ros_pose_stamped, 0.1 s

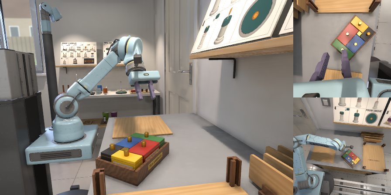R 402 -371 198, 12 -53 -84, -97 -23 0, 34. Base. Camera 333 -955 291, 14 98 -16, 99 -15 -2
pose: {position: {x: 0.4019, y: -0.3708, z: 0.1983}, orientation: {x: 0.752, y: -0.594, z: 0.222, w: 0.178}}
gripper: {position: 0.0339}
base: {forward: 0.0000, left: 0.0000, turn_left: 0.000}

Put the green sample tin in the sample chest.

finished: true
